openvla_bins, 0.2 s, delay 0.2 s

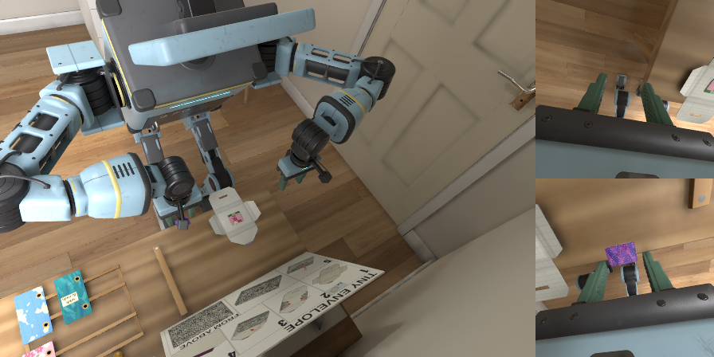R -243 108 887, -17 54 82, -85 34 -40, 51. L 68 12 949, -17 54 82, -85 34 -40, 50. Base. Camera 839, 17 -54 -83

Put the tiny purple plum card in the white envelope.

128 128 128 127 128 128 111 128 128 128 128 128 128 117 128 128 128
